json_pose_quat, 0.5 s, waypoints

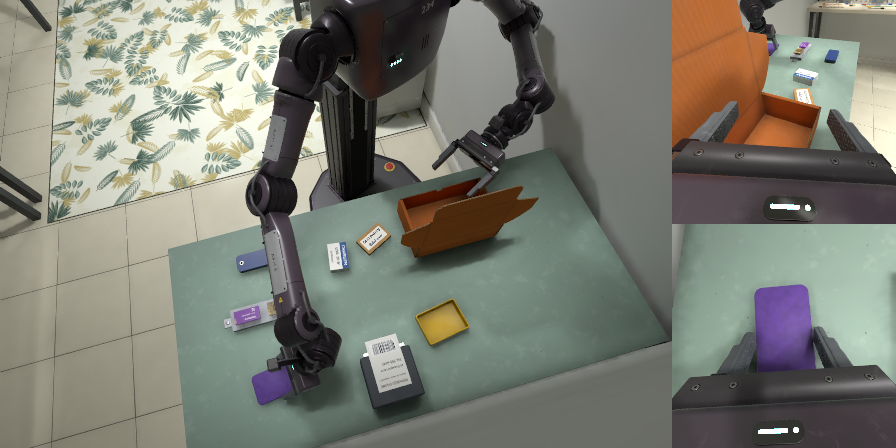R 478 -651 20, -15 -56 -82, -97 25 0, 71. L 371 -30 163, 5 -95 -32, -99 -1 -12, 110. Base. Camera 667 -555 1070, -38 22 -90, 60 80 -6
{"right": {"position": [0.478, -0.651, 0.020], "rotation": [0.240, 0.582, -0.755, 0.183], "gripper": 0.071}, "left": {"position": [0.371, -0.030, 0.163], "rotation": [0.375, 0.550, -0.596, 0.449], "gripper": 0.110}, "base": [0.000, 0.000, 0.000]}

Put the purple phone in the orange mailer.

{"right": {"position": [0.478, -0.651, 0.040], "rotation": [0.240, 0.582, -0.754, 0.186], "gripper": 0.062}, "left": {"position": [0.367, -0.035, 0.155], "rotation": [0.366, 0.577, -0.564, 0.464], "gripper": 0.104}}
